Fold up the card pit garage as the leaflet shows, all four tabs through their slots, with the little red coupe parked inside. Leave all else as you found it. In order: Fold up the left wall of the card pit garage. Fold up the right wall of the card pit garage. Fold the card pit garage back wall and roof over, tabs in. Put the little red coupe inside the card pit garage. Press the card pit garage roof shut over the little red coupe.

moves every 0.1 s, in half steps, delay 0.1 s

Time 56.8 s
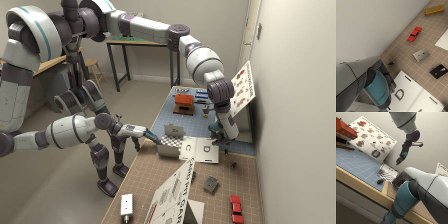C535 R468674425544589487585454475119t521486652i529625655m506628655e310643409 L547652407465591522423459549000t530446600i527446652m508446593e512567515

Ri500491502m500498500 Li499496501
Rm500499500 L501502498
Ri500491502 Li500499500
Ri500490502 L504504498i500498501
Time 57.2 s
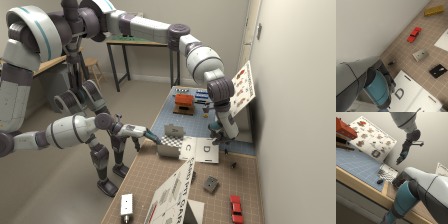C535 R468674425544589487585454475119t521486652i529624655m506628655e310643409 L547651408465591523423458549000t530446600i526441653m508446593e512566516

Rm501500500 L525520494
Rm500501500 L546538489i500499500
L547558487
Ri501489502m500501500 L536564489
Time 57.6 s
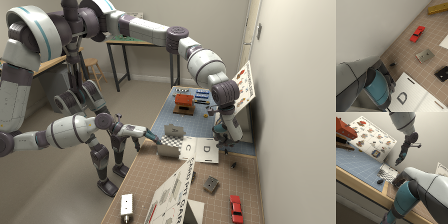C535 R468674425544589487585455475119t522486652i529624655m506629655e310643409 L553656407464591523424458549000t530446600i526440654m508446593e510569512

Ri501488503m500501500 L518554493
Rm500501500 L505536496i499498501
Rm500501500 L494518501
L485510504i500499500e511496516
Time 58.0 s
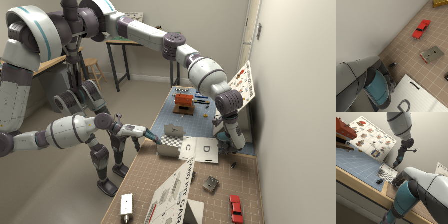C535 R468674425544589487585454475119t522486652i530624655m506630655e310643409 L555665405464591523424458549000t530446600i526441654m508446593e505575505

L485504504e511492518
Ri500489502 L488504503e508496513
L492504501
Ri500490502 L493504500i499499501
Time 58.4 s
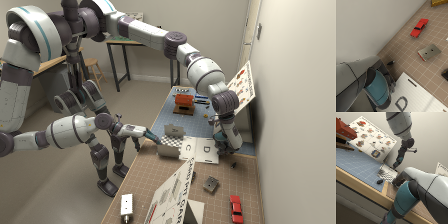C535 R469674425544589487585454475119t521486652i530624655m506630655e310643409 L553665406465591522423458549000t530446600i526440654m508446593e507574508

L493494500
L492484501i500502499
Ri500489502 L492470501i500503499
L489464502i501505499
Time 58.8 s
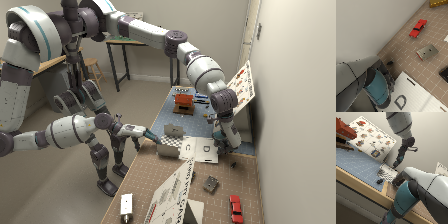C535 R469674425544589487585454475119t521486652i530624655m506630655e310643409 L552663407465591523423459549000t530446600i525434655m508446593e508573510

L483458502i501506498
L478458503i501506498
Ri501488503 L474462505500502503500i501507498e514472521
L474470505i501509498
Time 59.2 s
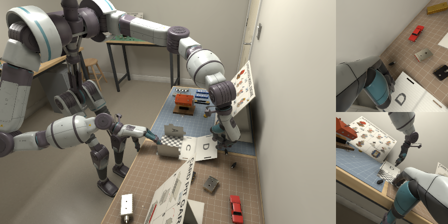C535 R469674425544589487585454475119t522486652i529624655m506630655e310643409 L549654407466591522423459549000t530446600i525433656m508446593e511569514

L478482503i502510497
Ri500489502 L490498500i502511497
L516514495502494504500i502510496
L540532490500490503500i501509497
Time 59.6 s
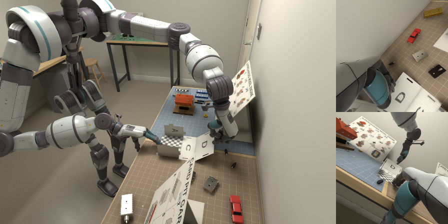C535 R468674425544589487585454475119t521486652i530624655m506630655e310643409 L547650408465591522423459549000t530446600i526440654m508446593e512565517

L551554488502486501500i501508497
L546568489500486500500i500503499
L526568495500488500500i500499500
L511556498501490498500i500497501
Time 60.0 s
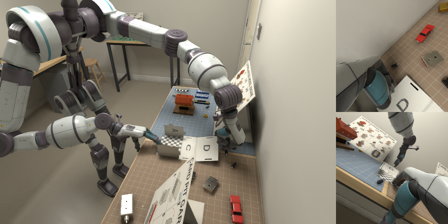C535 R468674425544589487585454475119t522486652i530624655m506630655e310643409 L555660406462590519419457541000t530447600i526443653m508446593e507571508

L501532498500494497500
hold
hold
L503502500500500500500i499499500
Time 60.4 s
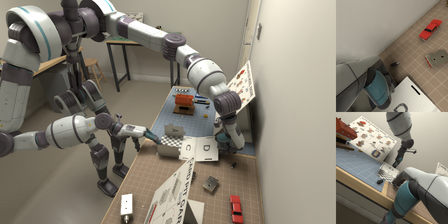C535 R469674425544589487585454475119t522486652i530624655m506630655e310643409 L555666406462591518418458538000t530446600i526441653m508446593e505576506

hold
L500504500
L492502501e507492508
L482500504e512490517
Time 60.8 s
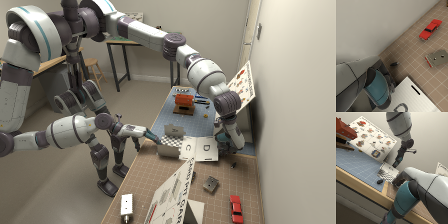C535 R469674425544589487585454475119t521486652i530624655m506630655e310643409 L555666406462591518418458538000t530446600i526441653m508446593e505576506

L475494506e516488525
L471486506
L472456507500496500500
L472428507502492501500
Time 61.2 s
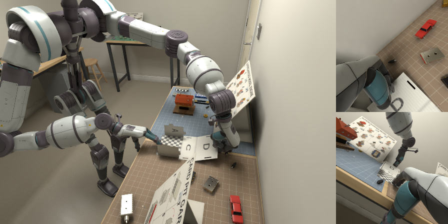C535 R469674425544589487585454475119t522486652i530624655m506630655e310643409 L550663407462591517417459538000t530446600i526441653m508446593e508573511

L467412510502490501500i500498501e526448535
L457414510500490503500i500499501e525446536
L445418514500490503500e523448540
L434422515500490503500
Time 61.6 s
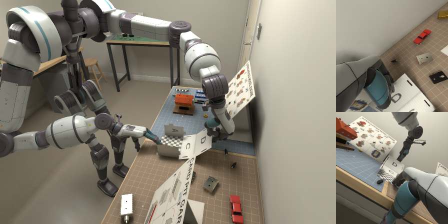C535 R469674425544589487585454475119t522486652i530624655m506630655e310643409 L542646409462591514415459532000t530446600i526440654m508446593e514563519

L424430518502492501500i500502499
L420444520503492502500i500501500
L421458519502490504500i500503499e509472524
L424470518502490504500i500501500
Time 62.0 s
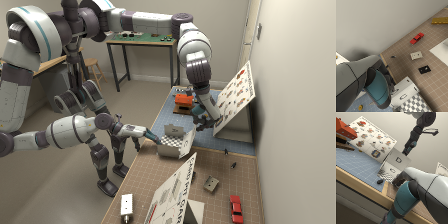C535 R469674425544589487585454475119t522486652i530624655m506630655e310643409 L526632413461591512413459527000t530446600i526440654m508446593e517555527

Ri501488503 L430482517500490503500i500502499
L434494515502492501500i499500500
L440504513i500501500
L450514510502498504500e500502500
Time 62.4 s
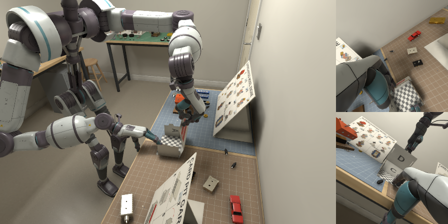C535 R468674425544589487585454475119t522486652i530624655m506630655e310643409 L512629416460591509411459521000t530446600i526441653m508446593e519552531

Ri501489502 L474538505502498507500i500501500
Ri500489502 L498556499503500510500
L516572495503500512500
L526572492504500515500
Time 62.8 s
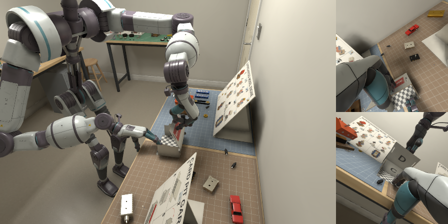C535 R468674425544589487585454475119t522486652i530624655m506630655e310643409 L507637417456589510413455520000t530446600i526441653m508446593e518556531

L532580491504500515500e489544484
L533582492503500512500e489544482
Ri500488502 L518562496e491534488
L497540500500500503500i499500500e497522498
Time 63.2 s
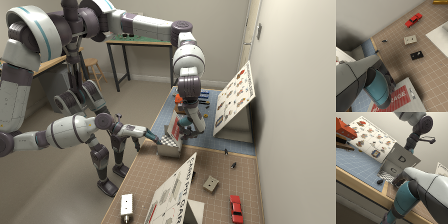C535 R469674425544589487585454475119t522486652i530624655m506630655e310643409 L513652416447584512418446518000t530446600i526442653m508446593e516565527

L489514502i500501500
Ri500488503 L488508503i500501500
hold
hold
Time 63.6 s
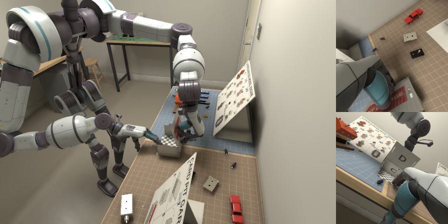C535 R469674425544589487585454475119t522486652i530624655m506630655e310643409 L511655416447584512418446518000t530446600i526439654m508446593e516568527

Ri501489502
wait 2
R501506496505492514500t500503501i500494501m500497500 L511502496i500503499
R503496490506486519500t500507501i500494500m500493500 L530498497
R507488488505488524500t500510501i500491500m500490500 L552488517499500494500
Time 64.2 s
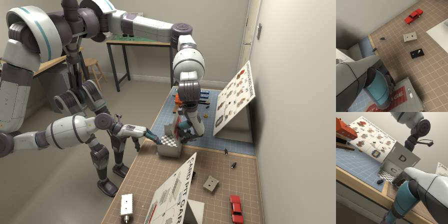C535 R468674425543590489586456476119t522487652i529624655m506630655e311642407 L512655416447584512418446518000t530446600i526440654m508446593e516568527

R512482491505494524500t500511501i500488500m500489500 L572476541497500490500i500501500e517474548
R511478498505498524500t500510500i500487500m500488500 L577470557496500489500i500499500e520470560
R507470500506500519500t500510500i500488500m500488500 L577470560497500490500e517474560
R488456503501500508500t500503500i500489500m500489500 L577472557498500489500e514478558
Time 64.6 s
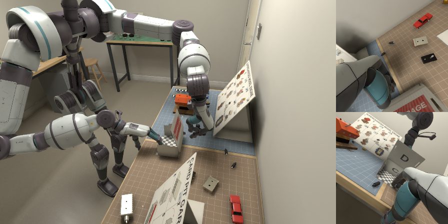C535 R470670423531595493593469480096t522499654i530613655m506618654e319635395 L525651422451587511415450519000t530446600i526441654m508446593e518564534

R473436502498500499500t500497500i500495500m500489500 L575474553498500489500e514478555
R478408496497500500500i500495500m500489500e503466462 L559478544499500492500e509482544
R495390486498502509500i500495500m500495500e540462450 L542486534499500494500e506490532
R518378473496502512500m500495500e568462446 L525490516
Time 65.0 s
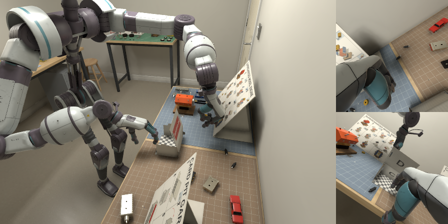C535 R466658423528596493594471480083t522500653i530603655m506604654e320631390 L539646434458590510412457520000t530446600i526441653m508446593e521560546

R528384463493502510500t500510501i500496500m500498500e577466453 L511502506
R538390453491502508500t500501500i500499500m500499500e585466456
R547396447490502507500t500503500m500499500
R563412439488502506500t500503499
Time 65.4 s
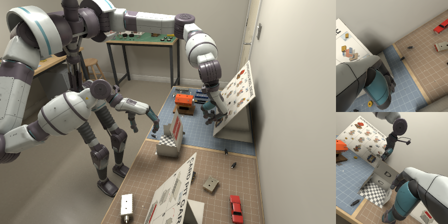C535 R471634416522597488595476479075t522504654i530598655m506600654e335623380 L543645436459591509412458520000t530446600i526441653m508446593e521559548

R575436433490502507500t500508500
R588464426488504509500t500510500
R597486423490504507500t500507500
R600506423490504507500t500515499i500491499m500495499e586484499
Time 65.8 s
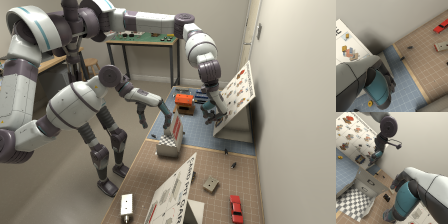C535 R485620403516597480596480479069t522509654i530598655m506599654e354617375 L543644436459591510412458520000t530446600i526441653m508446593e521559548

R599516424490504507500t499500500i500501500m499500500e579482501
R597524423491504506500t500501500i500502500m500501500
R597530423492504504500t500498500
R595540423492504504500
